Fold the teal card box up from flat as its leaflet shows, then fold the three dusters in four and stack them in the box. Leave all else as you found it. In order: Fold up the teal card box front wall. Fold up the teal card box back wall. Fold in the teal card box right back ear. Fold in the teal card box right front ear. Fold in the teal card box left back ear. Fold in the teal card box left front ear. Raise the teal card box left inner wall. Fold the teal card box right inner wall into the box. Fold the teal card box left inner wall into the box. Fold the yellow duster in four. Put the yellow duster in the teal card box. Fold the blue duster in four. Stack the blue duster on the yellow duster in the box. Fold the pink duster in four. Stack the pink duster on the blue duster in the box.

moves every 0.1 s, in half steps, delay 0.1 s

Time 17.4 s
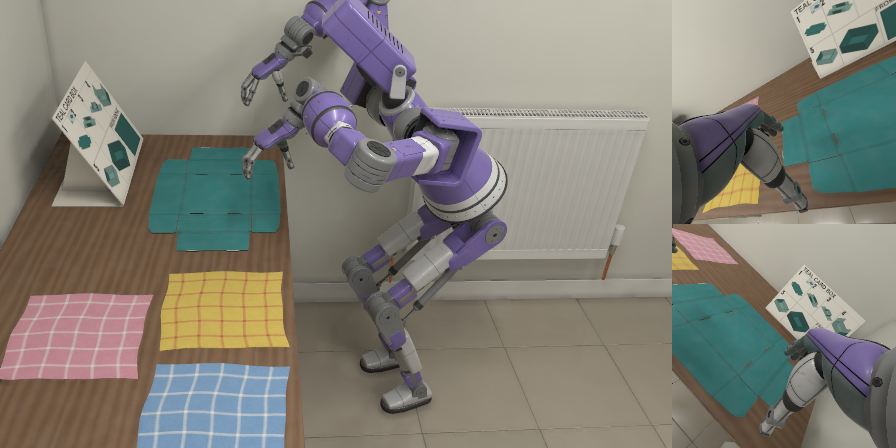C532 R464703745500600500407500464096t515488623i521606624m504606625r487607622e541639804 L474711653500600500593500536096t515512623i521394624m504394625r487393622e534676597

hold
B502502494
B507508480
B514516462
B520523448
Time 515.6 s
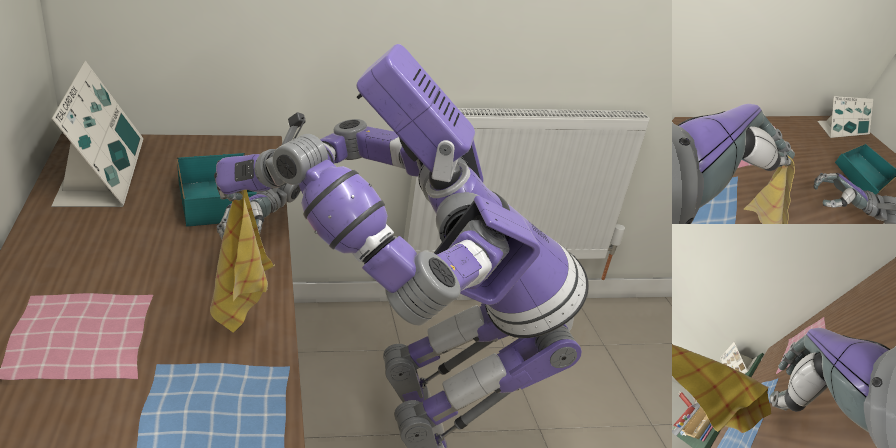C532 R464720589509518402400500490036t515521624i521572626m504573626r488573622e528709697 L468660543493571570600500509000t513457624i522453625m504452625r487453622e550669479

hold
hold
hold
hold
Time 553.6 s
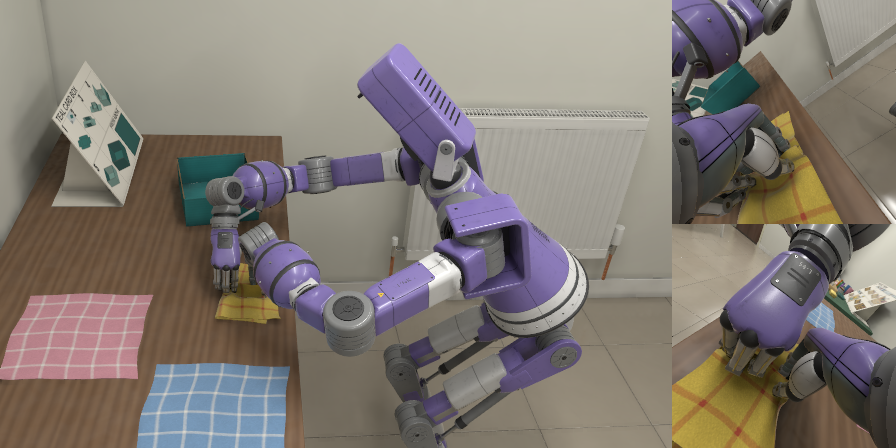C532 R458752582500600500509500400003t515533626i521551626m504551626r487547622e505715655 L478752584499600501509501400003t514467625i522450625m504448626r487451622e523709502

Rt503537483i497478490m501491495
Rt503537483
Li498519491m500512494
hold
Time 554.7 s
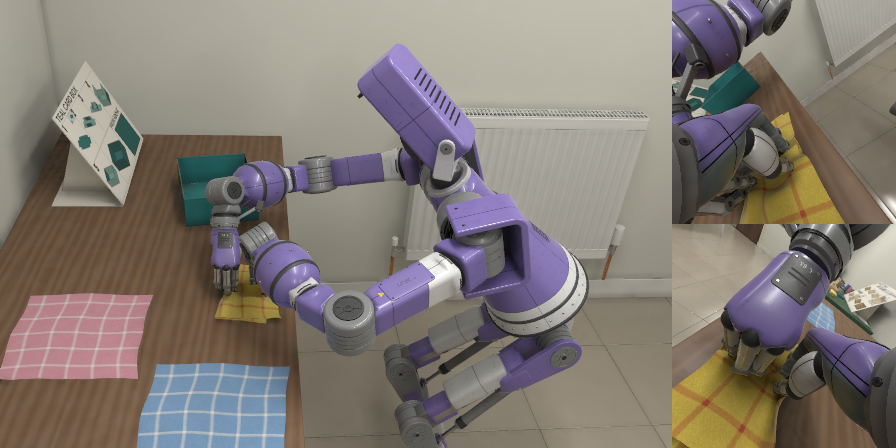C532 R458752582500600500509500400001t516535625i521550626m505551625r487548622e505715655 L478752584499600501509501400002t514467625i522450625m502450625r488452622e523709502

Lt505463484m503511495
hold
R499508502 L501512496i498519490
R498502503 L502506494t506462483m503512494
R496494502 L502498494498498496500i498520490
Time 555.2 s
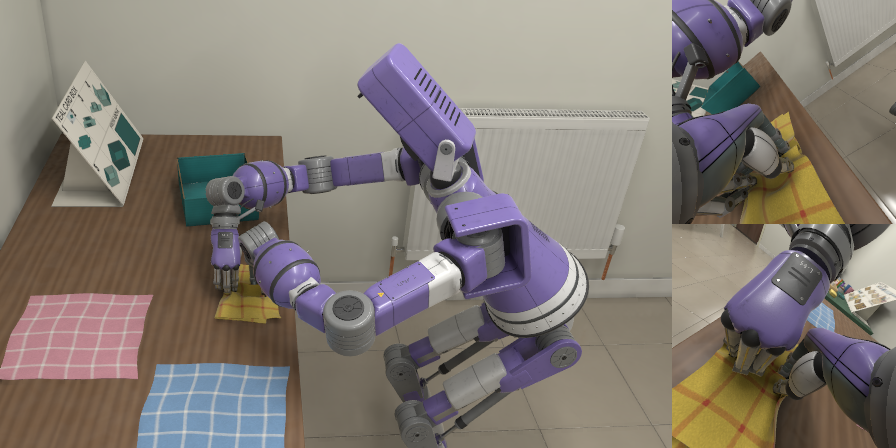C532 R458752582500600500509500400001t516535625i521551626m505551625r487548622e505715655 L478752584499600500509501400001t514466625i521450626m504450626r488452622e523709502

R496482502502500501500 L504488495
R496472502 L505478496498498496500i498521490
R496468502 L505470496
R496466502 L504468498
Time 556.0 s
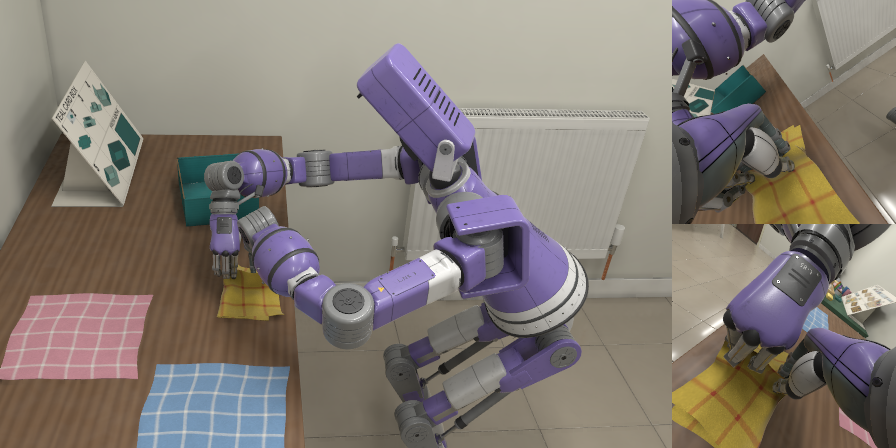C532 R458741583500600501509501400000t517536625i521552626m505551625r487548622e504710655 L478741583501600499510499400001t515467625i521451625m508451626r488452622e522704502

R499466502 L503466500
R498466503 L501468498
R496464502 L502470497
R497464500 L504468498e498480499
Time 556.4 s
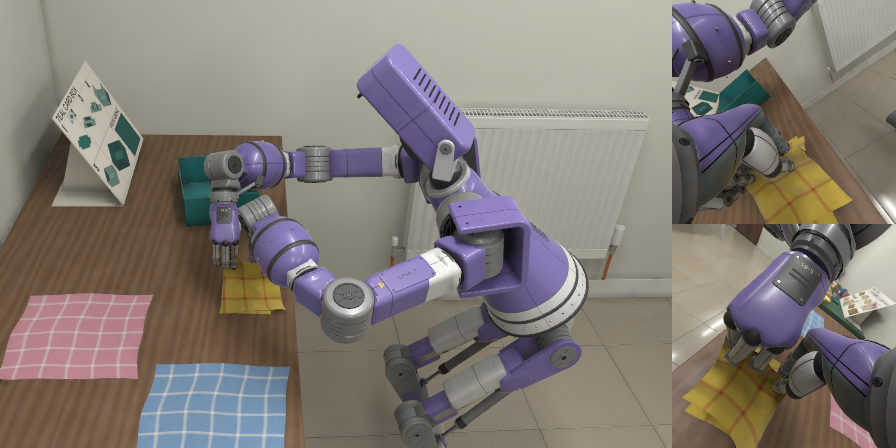C532 R458734583500600501509501400000t517536625i521552626m505551625r487548622e503707655 L478734583501600499510499400001t515467625i521451625m508451626r488452622e521701502

R497466500 L503466500e498476499
R498466503 L503468500
R496466502 L503468500
R497466500 L501468498
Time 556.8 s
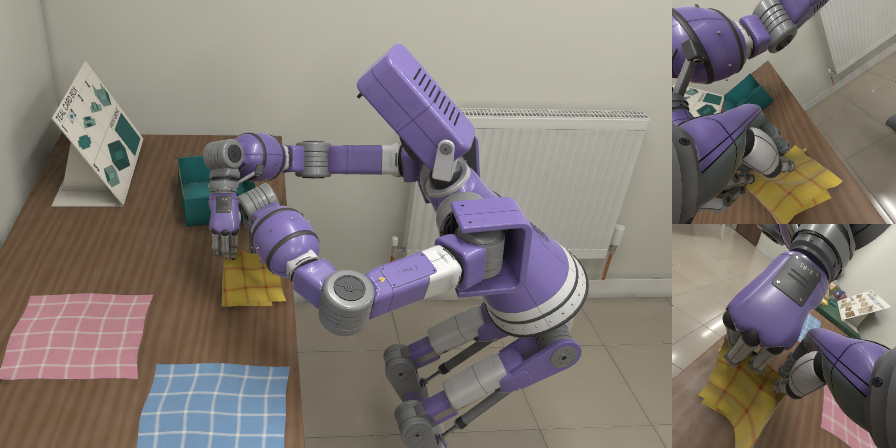C532 R458727583500600501509501400000t517536625i521552626m505551625r487548622e502703654 L478727583501600499510499400001t515467625i521451625m508451626r488451622e521696503

R499464502 L501466498
R498464503 L503466500
R496464502 L503466500
R497466500e498474499 L503468500
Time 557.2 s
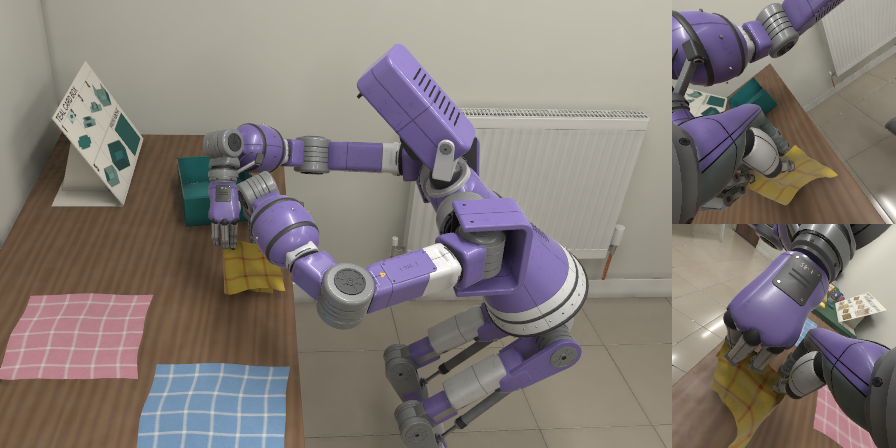C532 R458720583500600501509501400000t517536625i521552626m505551625r487548622e501699653 L478720583501600499510499400001t515467625i521451625m508451626r488451622e520693504

R497474500 L504474498
R498480503 L503482500
L503492500
hold
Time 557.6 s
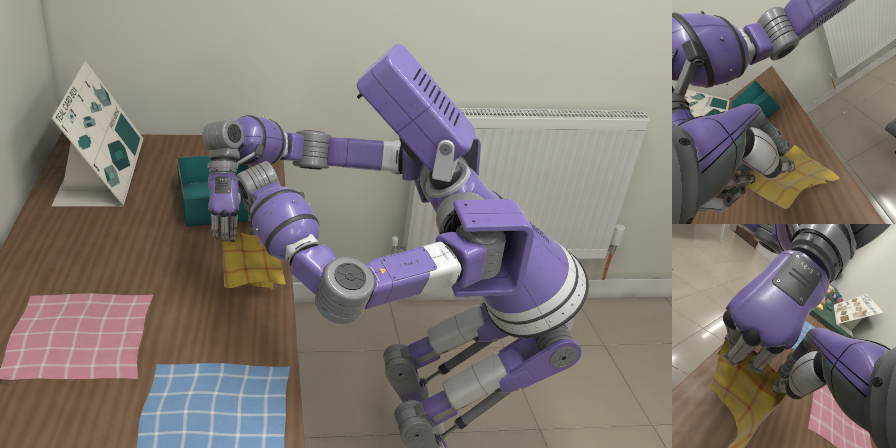C532 R458716583500600501509501400000t517536625i521552626m505551625r487548622e501696652 L478716583501600499510499400001t515467625i521451625m508450626r488451622e520691504

R497498500 L502500497
hold
hold
hold
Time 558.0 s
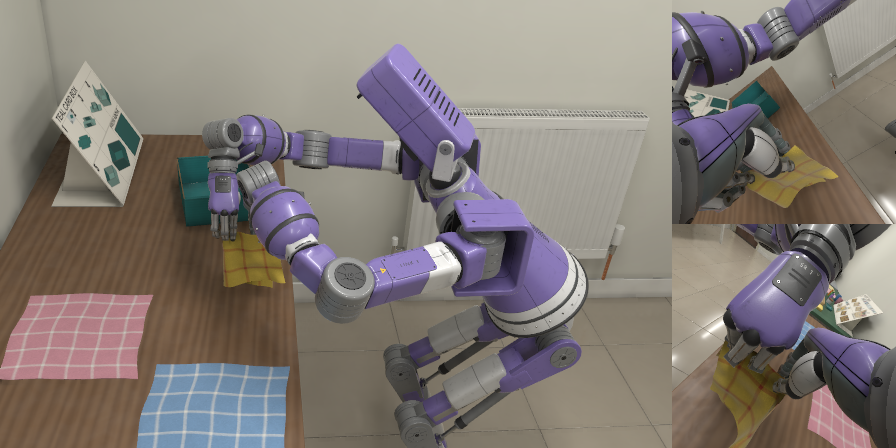C532 R458716583500600501509501400000t517536625i521552626m505551625r487548622e501696652 L478716583501600499510499400001t515467625i521451625m508450626r488451622e520691504

hold
hold
hold
hold
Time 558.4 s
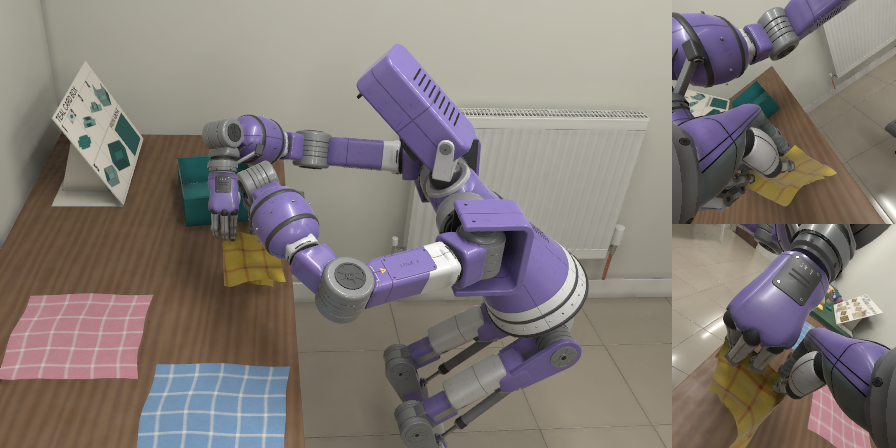C532 R458716583500600501509501400000t517536625i521552626m505551625r487548622e501696652 L478716583501600499510499400001t515467625i521451625m508450626r488451622e520691504

hold
hold
hold
hold
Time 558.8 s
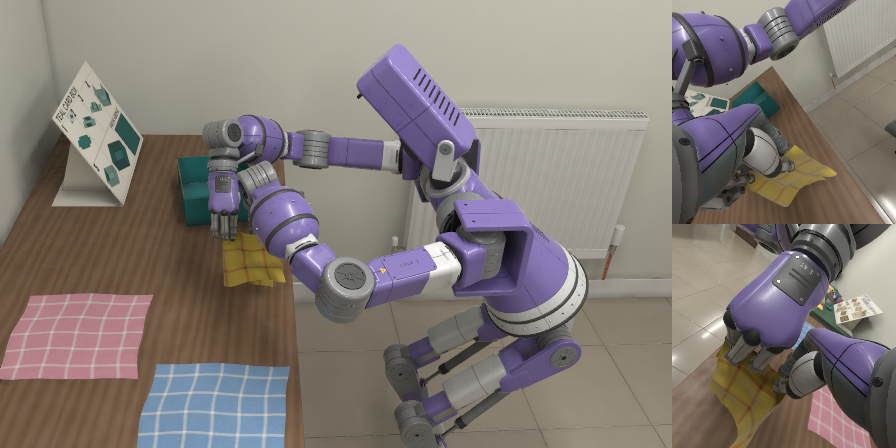C532 R458716583500600501509501400000t517536625i521552626m505551625r487548622e501696652 L478716583501600499510499400001t515467625i521451625m508450626r488451622e520691504

hold
hold
hold
hold
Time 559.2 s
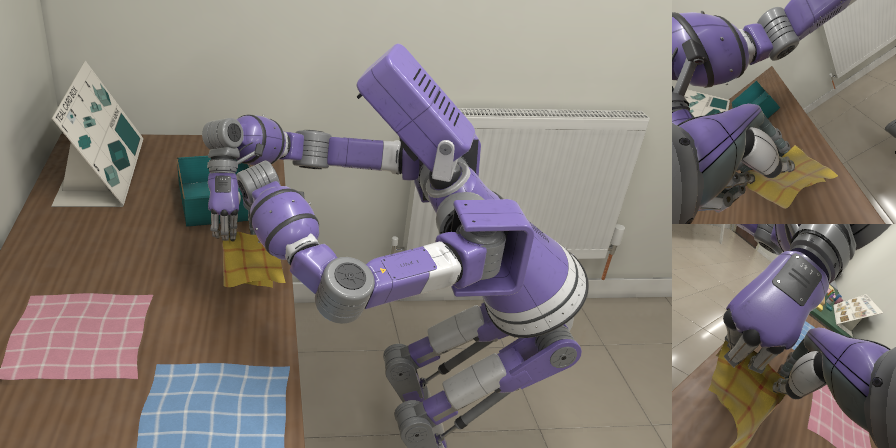C532 R458716583500600501509501400000t517536625i521552626m505551625r487548622e501696652 L478716583501600499510499400001t515467625i521451625m508450626r488451622e520691504

hold
hold
R495494506503498500500 L501496506501498498500
R493490512504498501500 L499490512503496500500
R492482517509496502500 L497484518504496501500
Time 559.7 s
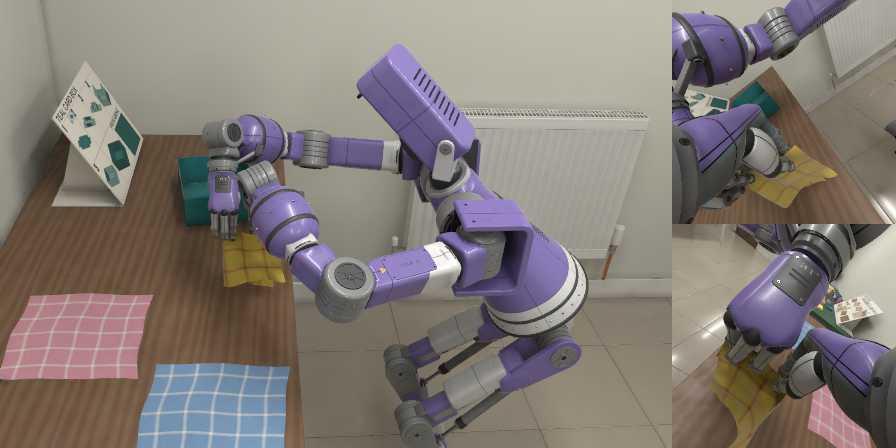C532 R458716583500600501510501400000t517536625i521552626m505551625r487548622e501696652 L478716583501600500510500401001t515467625i521451625m508450626r488451622e520691504

R490478523510496503500 L495480524507496500500
R491476526510494503500 L494476528507494500500
R491476526513494502500 L494476528507494500500e494484511
R489474524513494502500 L494476528507494500500
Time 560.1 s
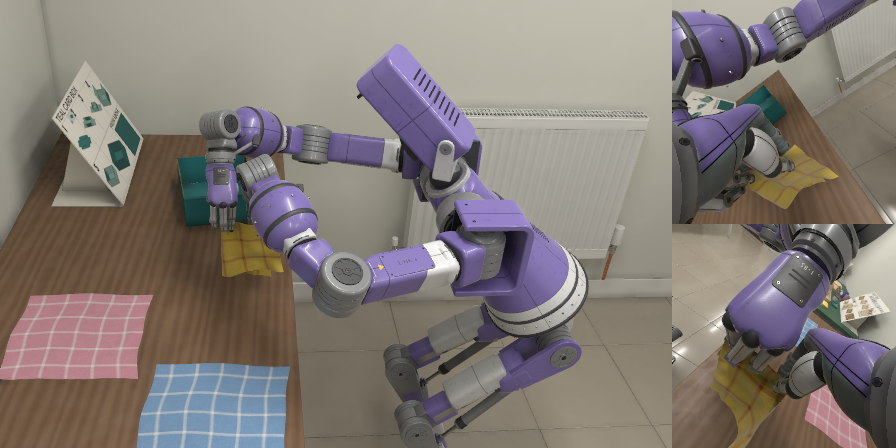C532 R456711588498600509514509401000t517536625i521552626m505551625r487548622e501690650 L476711589500600505514505401001t515467625i521451625m508450626r488451622e518689508

R490476523513496502500 L494476525507494500500
R489474524512496504500 L492476527508494503500
R491476526510494503500 L494478528508494503500
R492476524512494501500 L494476528507494500500
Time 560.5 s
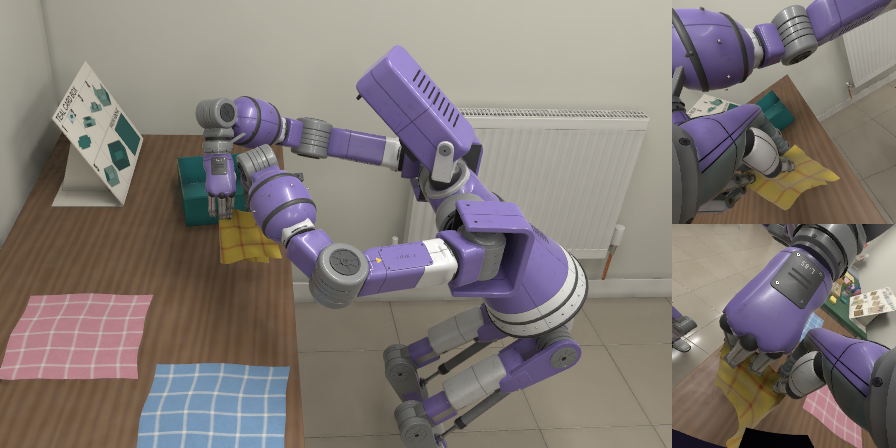C532 R454706593496598517517518403000t517536625i521552626m505550625r487548622e501684648 L474706595498600510517510402001t514466625i521451625m508450626r488452622e516687511

R492476524513494502500 L492476527507494500500
R490474523513494502500 L492476527509494502500
R492476524513494502500 L494476525509494502500
R492476524513494502500 L494476528507494500500
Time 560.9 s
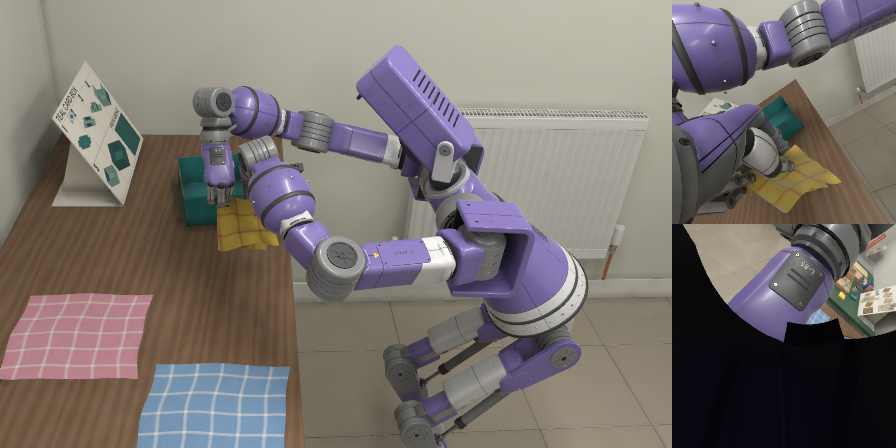C532 R453701598494597525520526406000t517536625i521552626m505550625r487547622e501678644 L472701601497599515521516403001t514466625i521451625m508450626r488452622e515686514

R492478524510494503500 L494476528507494500500
R493480520509496502500e507468490 L496480522506494502500
R495484514509498502500 L496486515504496501500
R497492508 L500492507
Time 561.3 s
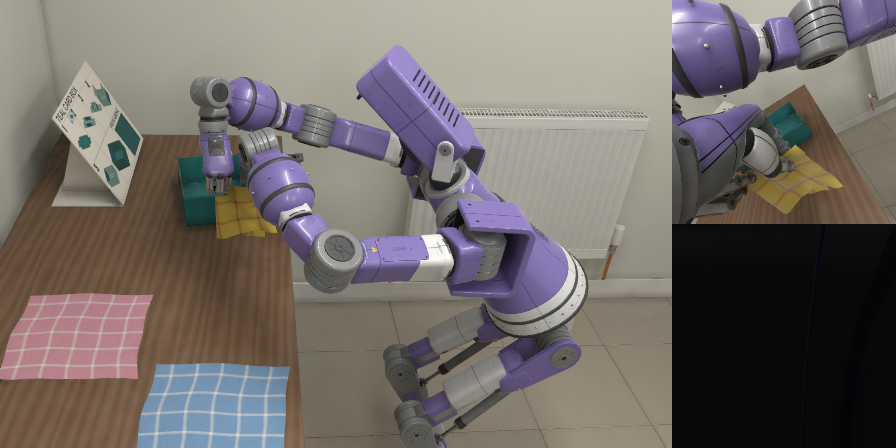C532 R451697603492594532523533408000t517536625i521552626m505550625r487547622e503673642 L471697606495598519524520405001t514466625i521451625m508450626r488452622e514684517

R498498503502498501500
hold
L502500501
hold
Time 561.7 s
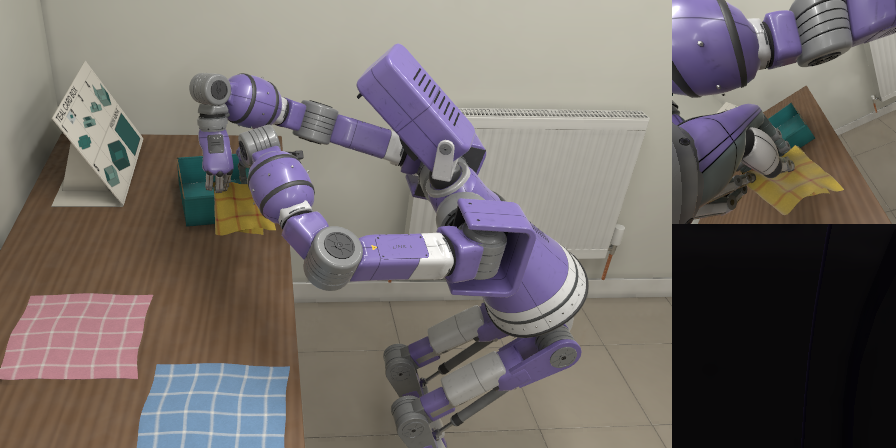C532 R451696603491594533524534409000t517536625i521552626m505550625r487547622e503672642 L470696607495598520525520405001t514466625i521451625m508450626r488452622e514684518

B500498500
B501495500
B502491500
B503488500
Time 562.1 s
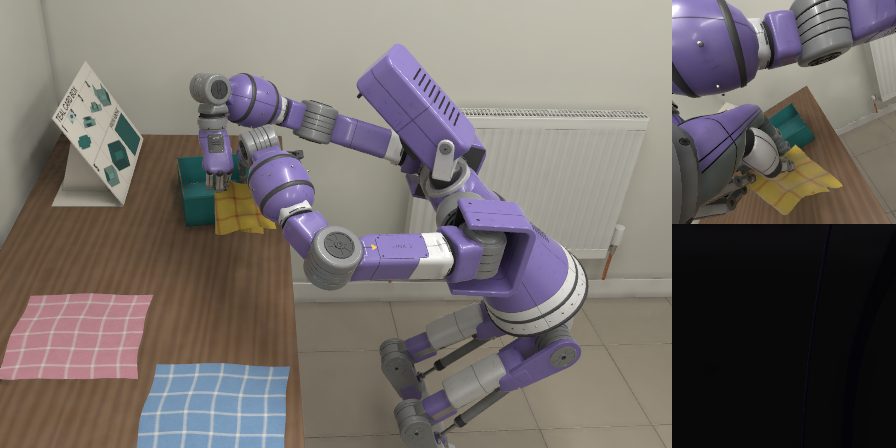C532 R451696604491594533524534409000t517536625i521552626m505550625r487548622e502672644 L470696608495598520525520405001t514466625i521451625m508450626r488452622e513684519

B504484500
B504480500
B505477500
B505474500
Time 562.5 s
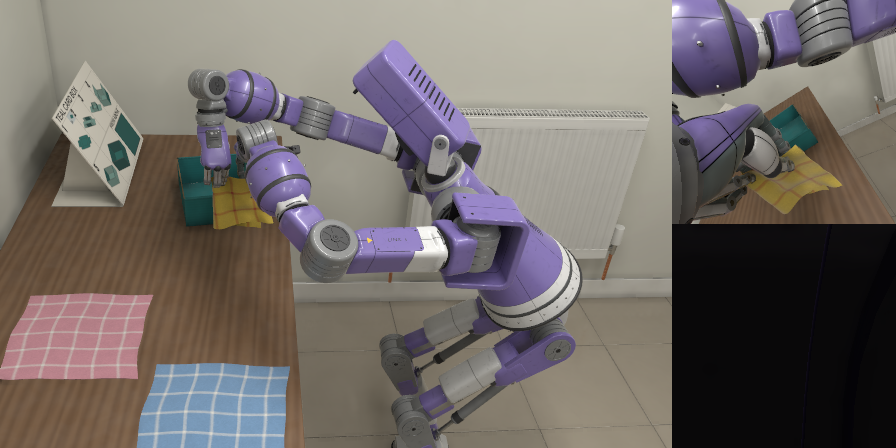C532 R449696611491594533524535409000t517536625i521552626m505550625r487548622e500672651 L468696615495598520525520405001t514466625i521451625m508450626r488452622e511684527

B506471499
B507468499
B508466500
B508465500
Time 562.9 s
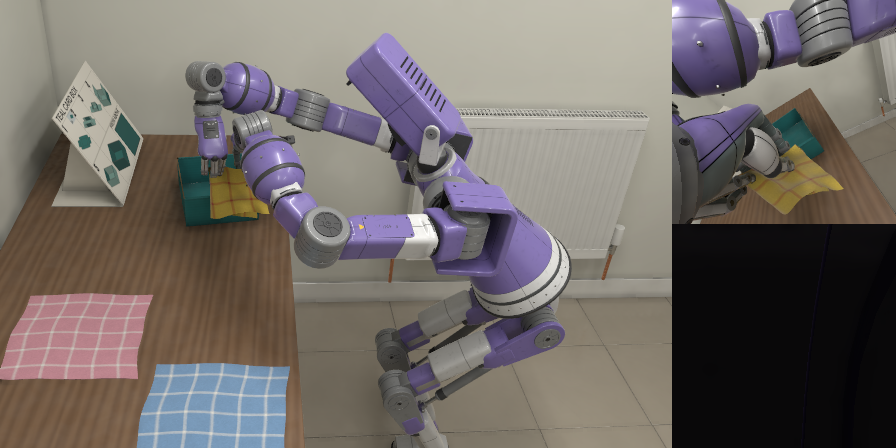C532 R445696622491594533523535409000t517536625i521552626m505550625r487547622e497672661 L465696626495598520524520405001t514466625i521451625m508450626r488452622e508684537

B508462500
B508461500
B508461500
B508460499
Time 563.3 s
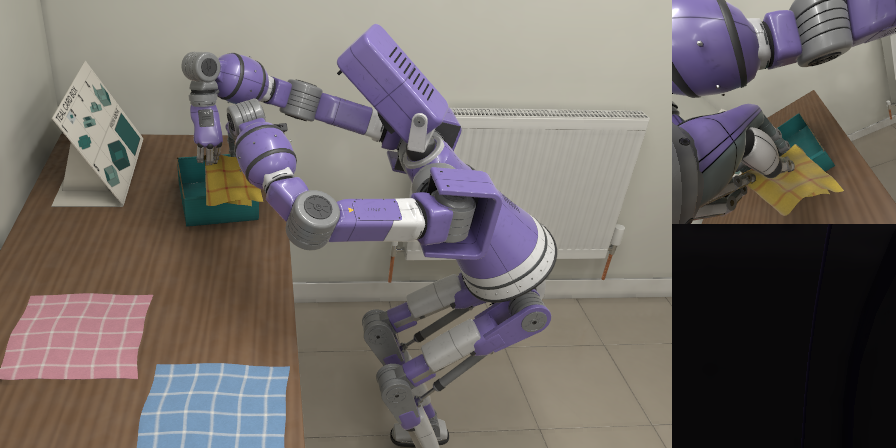C532 R440696639491594533523534409000t517536625i521552626m505550625r487547622e491672680 L459696643495598520524520405001t514466625i521451625m508450626r488452622e502684556

B509460499
B509460500
B509461500
B508462500
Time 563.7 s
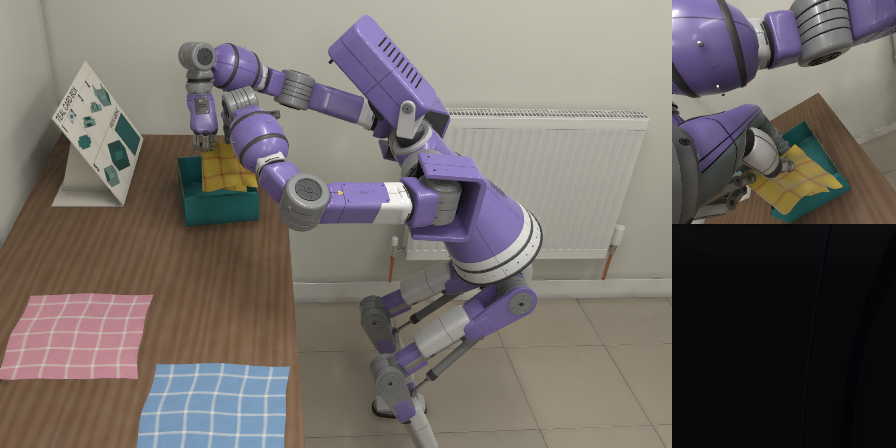C532 R435696654491594533523534409000t517536625i521552626m505550625r487547622e487672693 L455696658495598520524520405001t514466625i521451625m508450626r488452622e498684568

B507464500
B507465500
B507467500
B507470499
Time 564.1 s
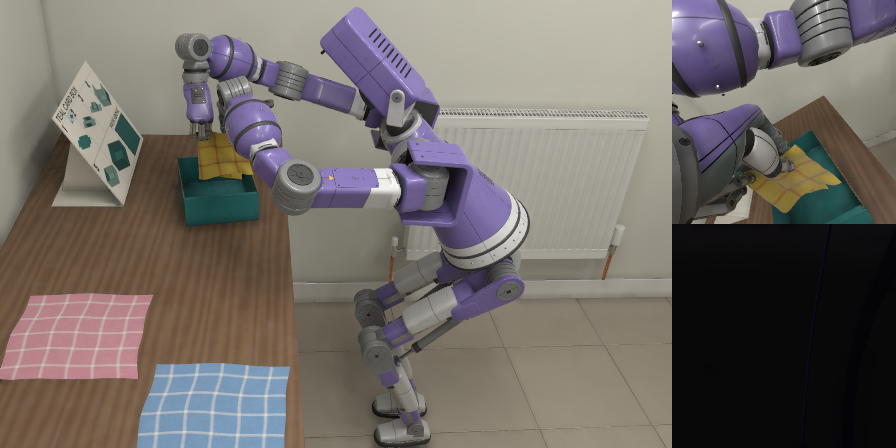C532 R430696671491594533523534409000t517536625i521552626m505550625r487547622e481672711 L450696675495598520524520405001t514466625i521451625m508450626r488452622e492684587

B506473499
B505476500
R500500500 B504479500
B504483500
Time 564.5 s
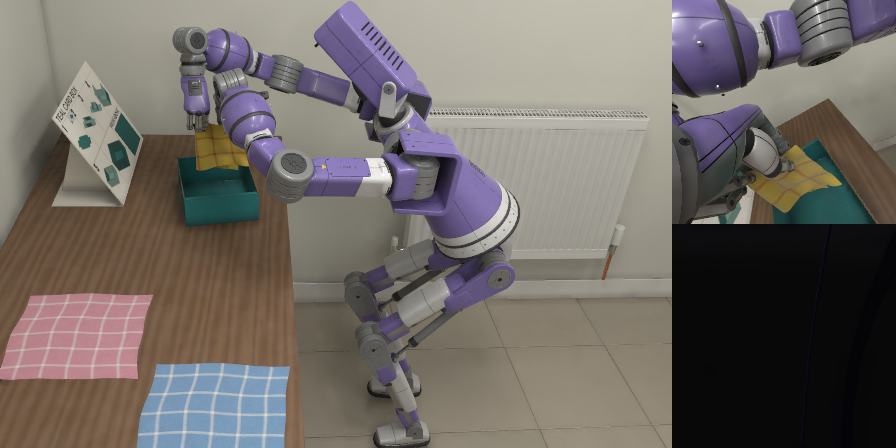C532 R427696682492594533523534409000t517536625i521552626m505550625r487548622e478672721 L446697686495598520524520405001t514466625i521451625m508450626r488452622e489684597

B503486500
B502490500
B501494500
hold
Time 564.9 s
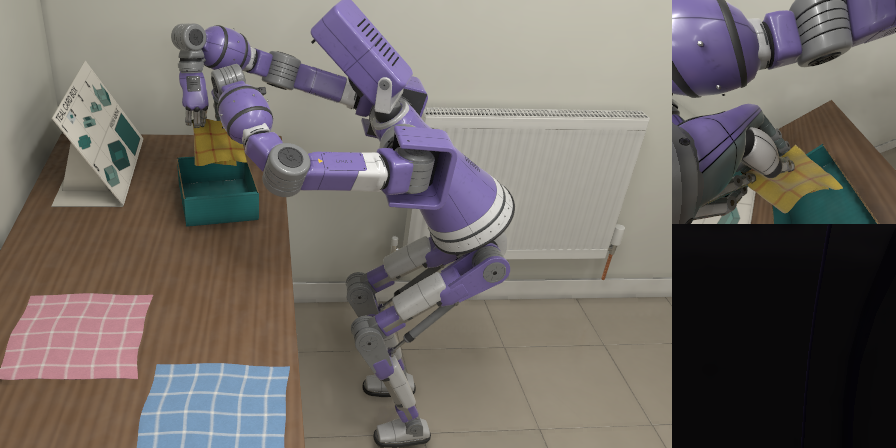C532 R425696688492594533523534409000t517536625i521552626m505550625r487547622e477673726 L444697691495598520524520405001t514466625i521451625m508450626r488452622e487684602

hold
hold
hold
L500500500
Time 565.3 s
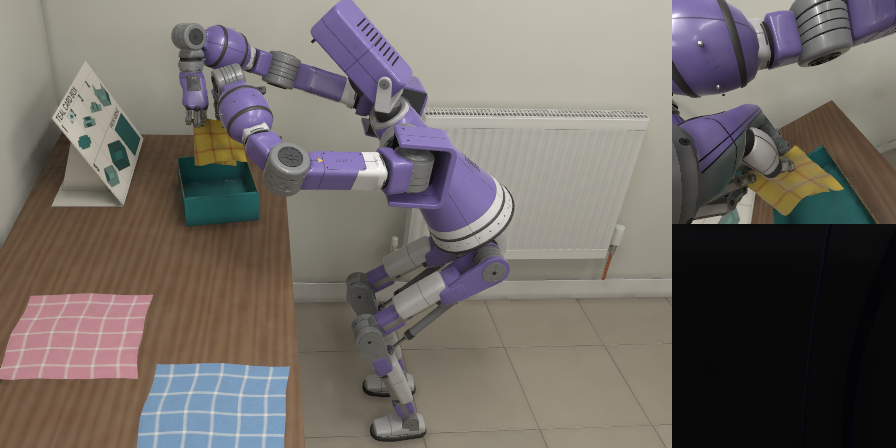C532 R425696687492594533523534409000t517536625i521552626m505550625r487547622e477673726 L444696691495598520524520405001t514466625i521451625m508450626r488452622e488684602

R500500500 L500500500
hold
hold
Lr500505497
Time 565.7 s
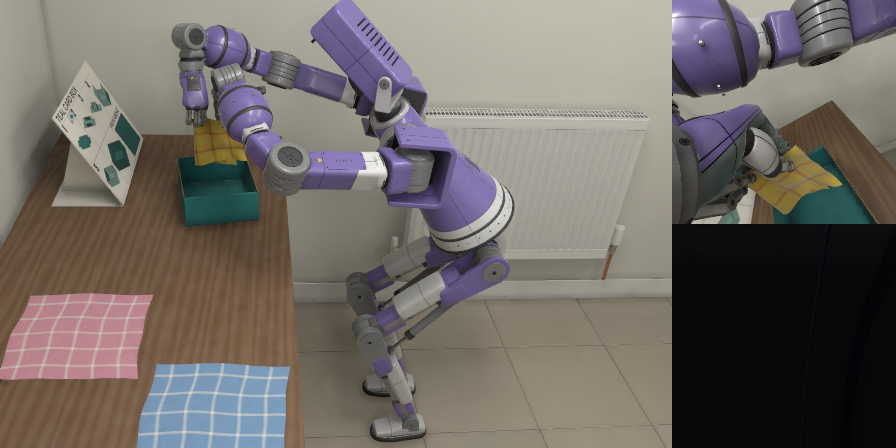C532 R425696687491594533523534409000t517536625i521552626m505550625r487548622e477673726 L444696691496598520524520405001t514466625i521451625m508450626r488452622e487684602

hold
hold
hold
hold
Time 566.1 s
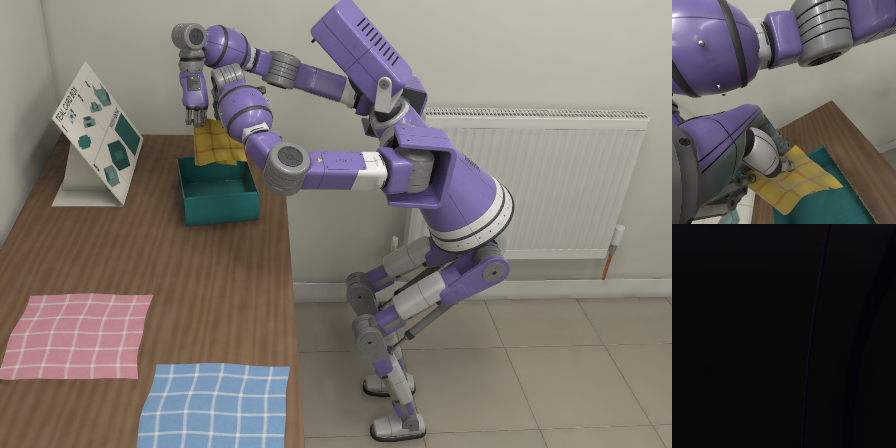C532 R425696687491594533523534409000t517536625i521552626m505550625r487548622e477673726 L444696691496598520524520405001t514466625i521451625m508450626r487452622e487684602

hold
hold
hold
hold
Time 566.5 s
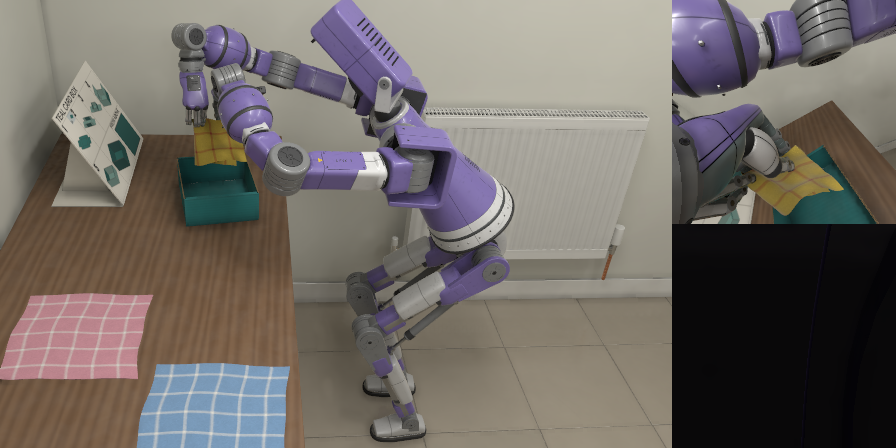C532 R425696687492594533523534409000t517536625i521552626m505550625r487547622e477673726 L444696691496598520524520405001t514466625i521451625m508450626r487452622e487684602

hold
hold
hold
hold
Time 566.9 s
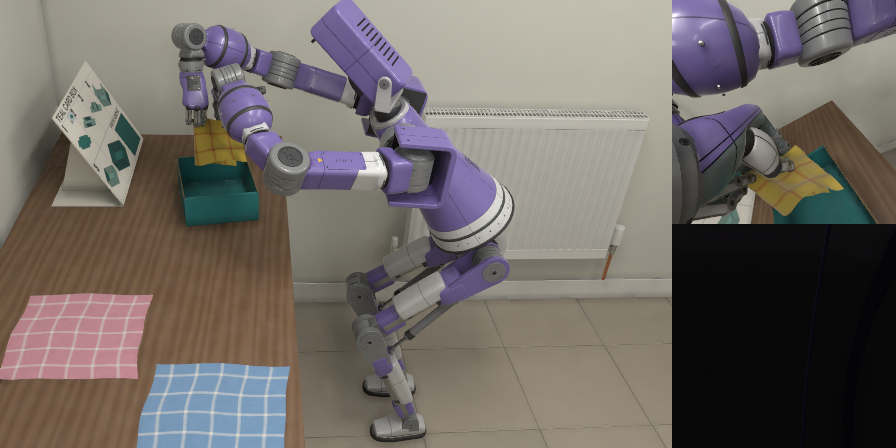C532 R425696687492594533523534409000t517536625i521552626m505550625r487548622e477673726 L444696691496598520524520405001t514466625i521451625m508450626r487452622e487684602

hold
hold
R497500510 L498500509
R493500522498500499500 L494500521
